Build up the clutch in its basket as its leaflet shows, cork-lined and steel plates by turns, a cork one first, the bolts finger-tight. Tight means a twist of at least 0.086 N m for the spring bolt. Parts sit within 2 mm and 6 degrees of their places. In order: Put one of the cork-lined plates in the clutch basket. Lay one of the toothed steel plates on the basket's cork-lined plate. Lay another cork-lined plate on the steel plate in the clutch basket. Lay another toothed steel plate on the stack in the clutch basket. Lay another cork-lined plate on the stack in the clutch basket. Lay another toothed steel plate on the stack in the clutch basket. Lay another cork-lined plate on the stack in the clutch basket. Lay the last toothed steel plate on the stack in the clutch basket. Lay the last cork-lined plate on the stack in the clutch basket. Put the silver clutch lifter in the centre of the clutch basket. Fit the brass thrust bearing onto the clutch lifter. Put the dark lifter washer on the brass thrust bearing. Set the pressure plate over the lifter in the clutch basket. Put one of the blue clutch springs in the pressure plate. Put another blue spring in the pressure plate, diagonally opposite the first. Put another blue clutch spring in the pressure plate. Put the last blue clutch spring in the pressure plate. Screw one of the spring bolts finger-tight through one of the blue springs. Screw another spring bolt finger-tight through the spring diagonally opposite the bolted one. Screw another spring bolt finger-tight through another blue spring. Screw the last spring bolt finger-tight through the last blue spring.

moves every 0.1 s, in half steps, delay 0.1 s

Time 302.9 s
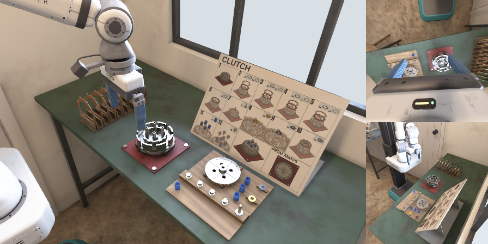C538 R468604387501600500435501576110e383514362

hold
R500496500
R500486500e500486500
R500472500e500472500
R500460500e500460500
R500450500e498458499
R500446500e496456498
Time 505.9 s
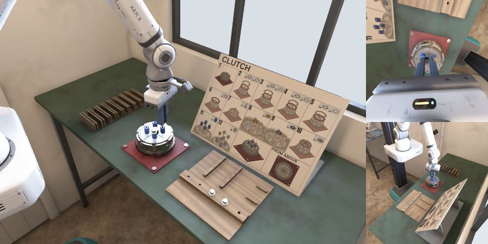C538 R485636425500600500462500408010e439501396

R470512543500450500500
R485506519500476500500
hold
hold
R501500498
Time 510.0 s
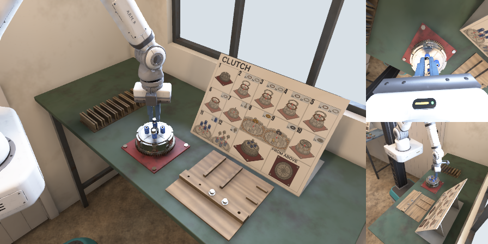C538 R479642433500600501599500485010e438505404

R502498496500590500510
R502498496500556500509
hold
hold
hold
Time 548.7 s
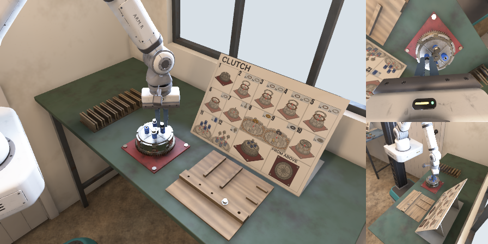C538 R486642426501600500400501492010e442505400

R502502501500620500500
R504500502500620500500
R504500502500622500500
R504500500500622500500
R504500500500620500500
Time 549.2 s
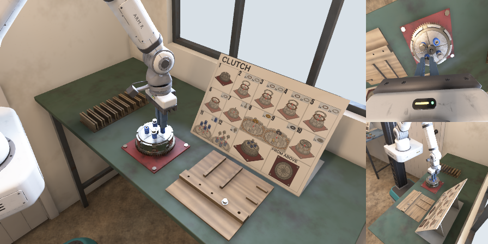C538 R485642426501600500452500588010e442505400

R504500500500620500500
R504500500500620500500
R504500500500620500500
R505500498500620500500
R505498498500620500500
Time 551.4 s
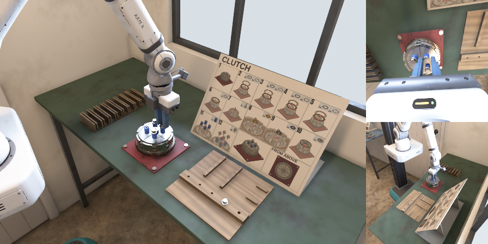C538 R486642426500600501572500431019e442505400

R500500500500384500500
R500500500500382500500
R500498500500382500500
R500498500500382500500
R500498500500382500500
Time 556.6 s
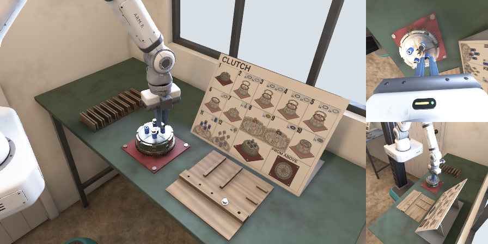C538 R485642427500600500587500549010e442505400

R503500497498618499500
R502500496498614499500
R502500496498598499500
R502500496500576500510
R502500496500542500509
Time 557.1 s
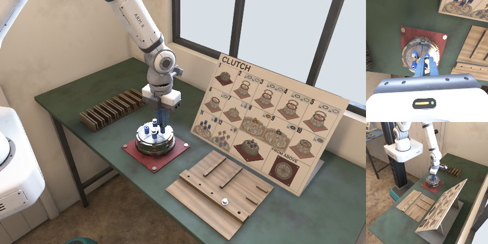C538 R486642427500600500584500445010e442505400

R501500498498516499500
hold
hold
hold
hold
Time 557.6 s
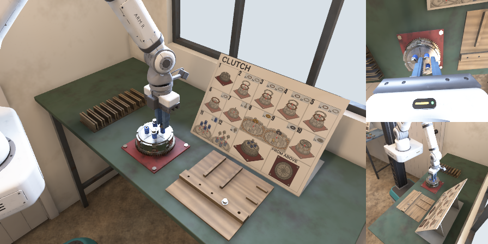C538 R486642426500600500572500431019e442505400

hold
R498500499500454500500
R499500497500408500500
R500500500502384501500
R500500500502382501500
R500500500500380500500
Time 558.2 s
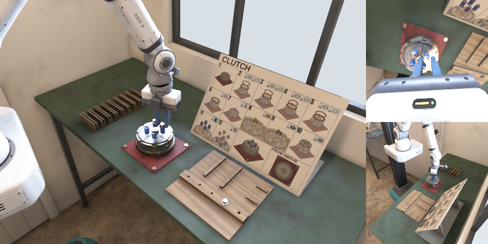C538 R486642426500600500597500474019e442505400

R500500500500380500500
R500498500500382500500
R500500500500382500500
R500500500500382500500
R500500500500382500500
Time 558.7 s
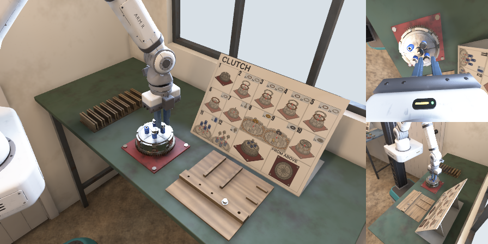C538 R486642426501600500571500571019e442505400

R500498500502382501500
R499498497502380501500
R498500499500380500500
R500500500500382500500
R500500500500382500500
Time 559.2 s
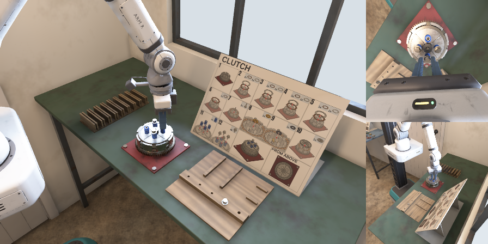C538 R486642426501600500474500597019e442505400

R500500500500382500500
R500500500501380498500
R500500500500380500500
R500500500500382500500
R500500500500382500500
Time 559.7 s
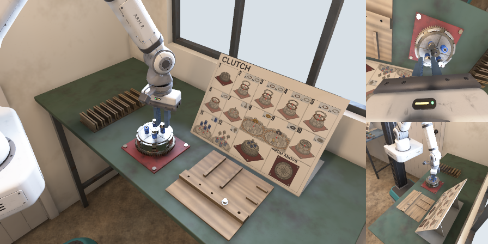C538 R486642426501600501404500526019e442505400

R500500500500382500500
R498498499500380500500
R500498500500382500500
R500500500501386498500
R500500500503402499500
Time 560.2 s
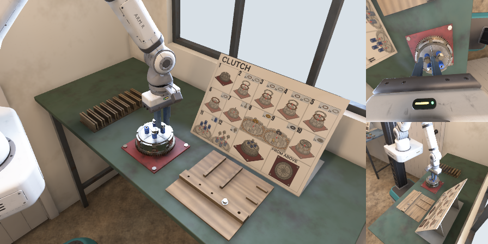C538 R486642426500600500428500430019e442505400

R500500500500424500480
R500498500500458500500
R500500500500484500500
hold
hold
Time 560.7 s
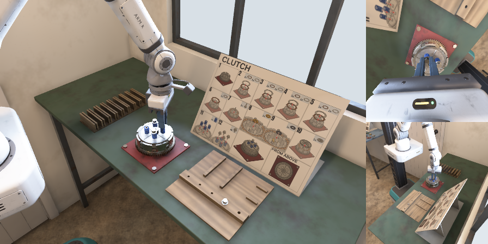C538 R486642426500600500476500403011e442505400

hold
hold
R500500500500546500500
R500500500500592500500
R500500500500616500500
R500500500500618500500
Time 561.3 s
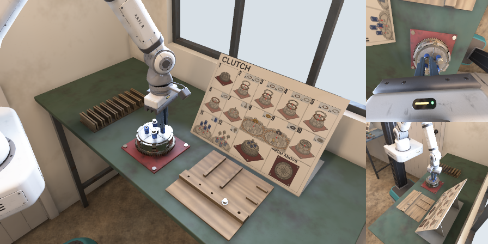C538 R486642426501600500440501420010e442505400

R500500500500620500500
R502500501500620500500
R502500501500618500500
R502500501500618500500
R504500502500618500500
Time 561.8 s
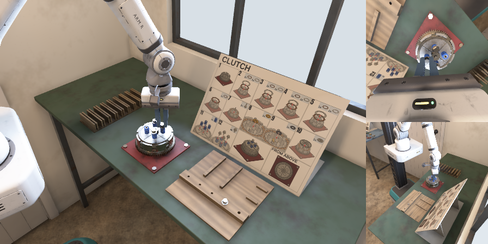C538 R486642426501600500401501512010e442505400

R504500502500620500500
R504500502500620500500
R504500502500618500500
R504500500500618500500
R504500500500618500500
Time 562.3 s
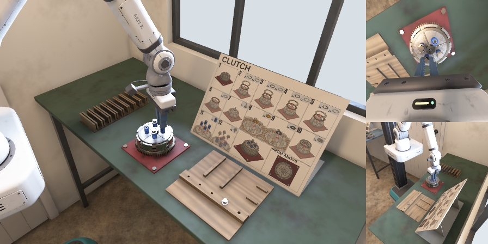C538 R485642426500600500460500592010e442505400

R504500500500620500500
R505500498498620499500
R505500498498618499500
R505500498498618499500
R505500498499618497500
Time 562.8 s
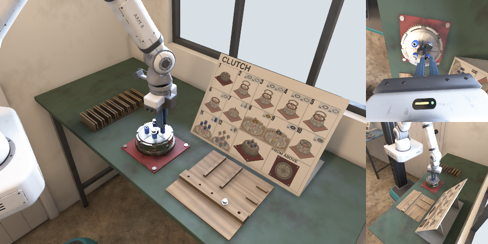C538 R485642426500600500551500586010e442506400

R503500497498618499500
R503500497498618499500
R503500497498620499500
R503500497498620499500
R502500496498616499500
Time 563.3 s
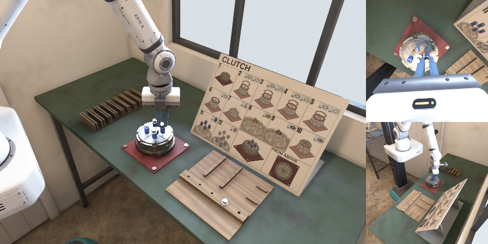C538 R486642427500600500599500489010e442506400

R502500496498598499500
R502500496498574499510
R502500496498542499509
hold
R501500498500502500500
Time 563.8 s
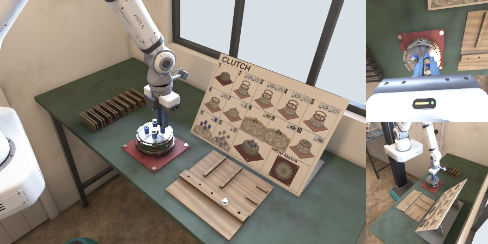C538 R486642426500600500572500431018e442506400

hold
hold
hold
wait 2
R498500499500454500500
R498500499500408500500
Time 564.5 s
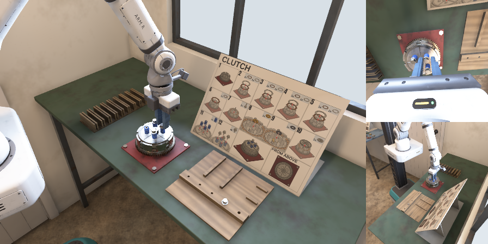C538 R486642426500600500572500431019e442506400

R500498500500384500500
R500498500500382500500
R500500500500380500500
R500500500500380500500
R500500500500382500500
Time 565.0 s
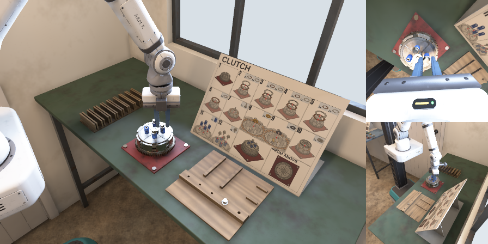C538 R486642426500600500600500506019e442506400

R500498500500382500500
R500500500502382501500
R500500500502382501500
R501500498500382500500
R498498499500380500500
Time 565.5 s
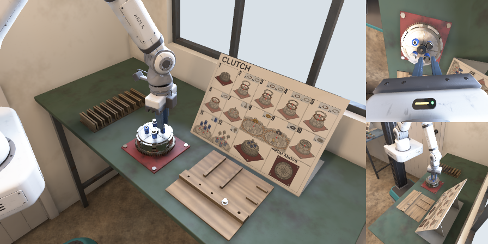C538 R486642426500600500536499593019e442506400

R498498499500380500500
R500500500500382500500
R500500500500382500500
R500500500500382500500
R500500500500382500500
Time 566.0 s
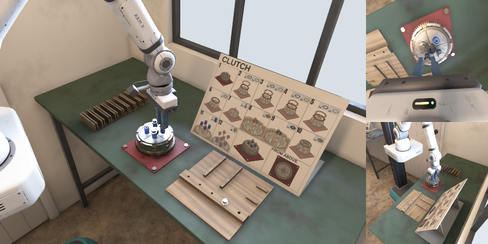C538 R486642426501600500437500578019e442506400

R500500500500382500500
R500500500500380500500
R500498500500380500500
R500498500500382500500
R500500500502382501500
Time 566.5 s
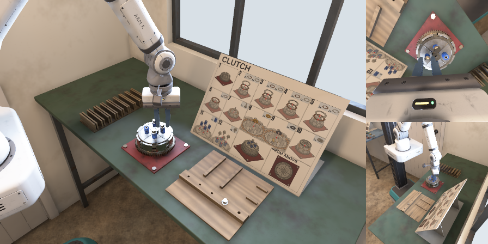C538 R486642426500600500400500495019e442506400

R500500500502382501500
R500500500501384498500
R500498500501402498500
R498500499500426500480
R500500500500458500500
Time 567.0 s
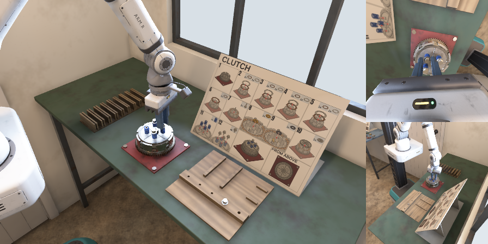C538 R486642426501600500452501412019e442505400

R500500500
hold
R500498500500500500500
hold
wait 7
R500498500500546500500
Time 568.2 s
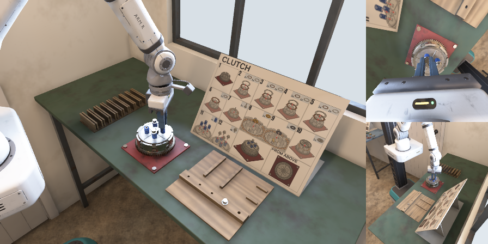C538 R486642426500600500476500403010e442506400

R500498500500592500500
R500498500500618500500
R500498500500618500500
R502498501500618500500
R502498501500618500500
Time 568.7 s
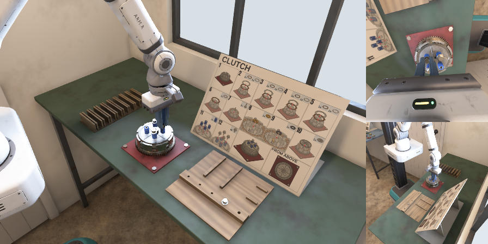C538 R486642426501600500418501443010e442505400

R501498503500620500500
R504498502500620500500
R504498502500618500500
R504498502500618500500
R504498502500618500500
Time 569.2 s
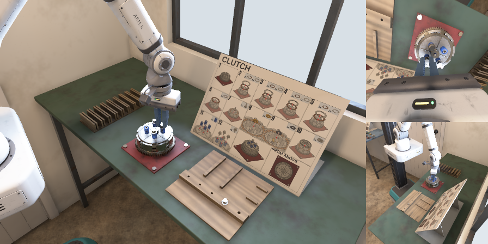C538 R485642426500600500409500542010e442505400

R505498502500620500500
R506498501501620498500
R506498501501618498500
R506498501499618497500
R507498499498618499500
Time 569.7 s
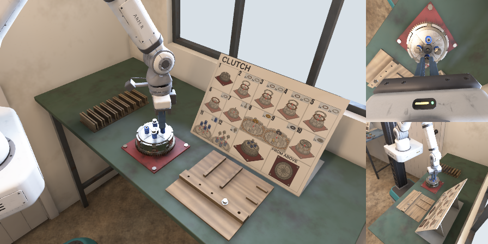C538 R485642426500600500491500600010e442506400

R507498499498618499500
R505498498499620497500
R505498498499620497500
R505498498499618497500
R506498496498618499500
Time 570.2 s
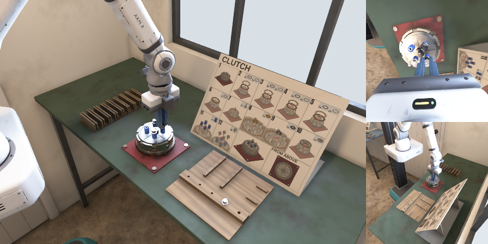C538 R485642427500600500581500558010e442506400

R504498495498618499500
R503498497498620499500
R503498497498616499500
R502498496498598499500
R502498496498574499510
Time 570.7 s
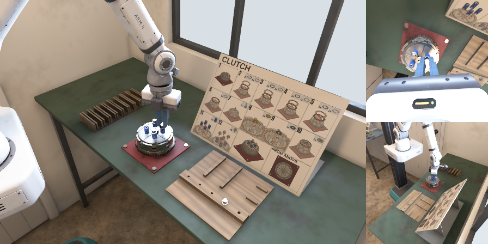C538 R486643427500600500595500469010e442506400

R502498496498542499509
hold
hold
R500498500500500500500
hold
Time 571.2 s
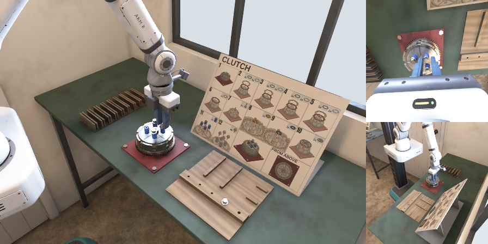C538 R486642426500600500572500431019e442506400

hold
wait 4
R498502499
hold
hold
hold
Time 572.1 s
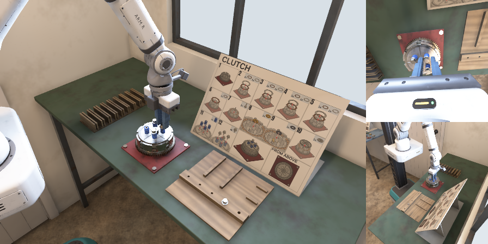C538 R486642426500600500572500431019e442506400

R500500500500454500500
R500500500500408500500
R500500500500382500500
R500498500500382500500
R500498500500382500500
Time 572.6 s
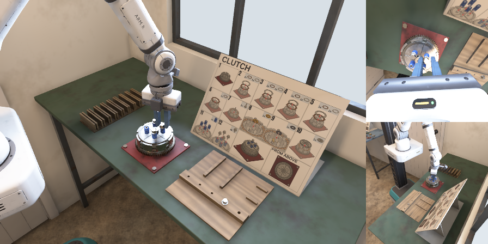C538 R486643426500600500597500475019e442506400

R500500500502382501500
R500500500502380501500
R501500498500382500500
R500498500501382498500
R498500499500382500500
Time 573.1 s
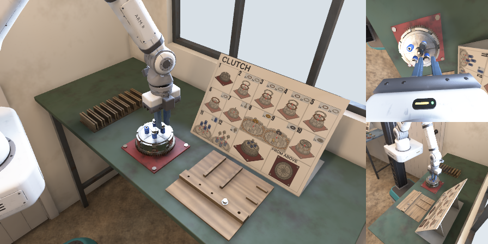C538 R486642426500600500571500571019e442506400

R498500499500380500500
R500500500500380500500
R500498500500382500500
R500498500500382500500
R500500500500382500500
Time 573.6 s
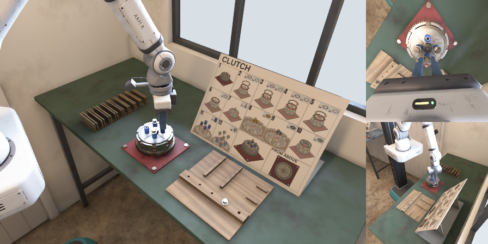C538 R486642426501600500484500599019e442506400

R500500500500382500500
R500500500500382500500
R500500500500380500500
R500500500500380500500
R500500500500382500500
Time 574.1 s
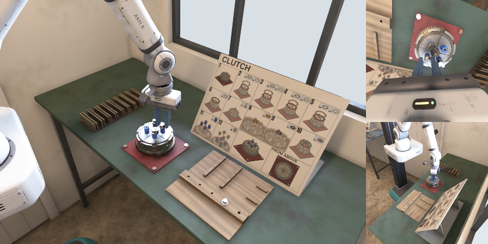C538 R486642426501600501404500527019e442506400

R500500500500382500500
R498500499500382500500
R498500499500382500500
R500498500500384500500
R500498500500402500500
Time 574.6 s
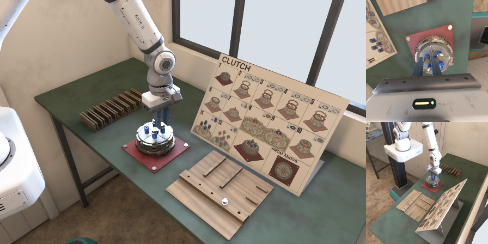C538 R486643426500600500428500430019e442506400

R500500500500426500480
R500500500502458501500
hold
R501500498501498498500
hold
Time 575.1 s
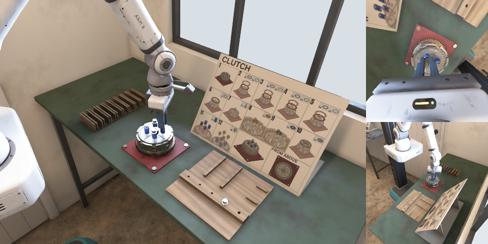C538 R486643426500600500476500403011e442506400

R500500500500500500500
hold
hold
hold
R500500500500544500500
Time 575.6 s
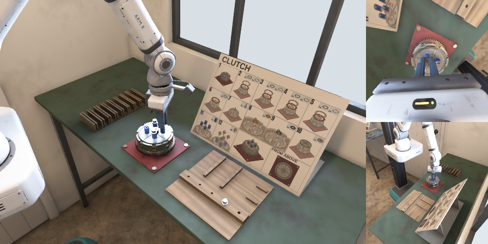C538 R486643426500600500476500403010e442506400

R500500500500588500500
R500500500500612500500
R500500500500614500500
R502500501500614500500
R502500501500614500500
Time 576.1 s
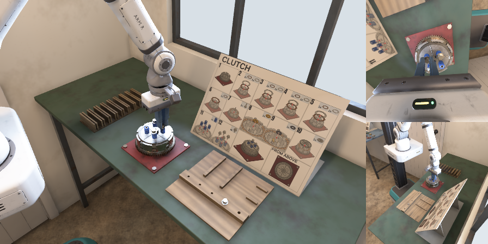C538 R486643426500600501420501441010e442506400

R502500501500614500500
R502500501500614500500
R502500501499612502500
R502498501499612502500
R504498502500614500500
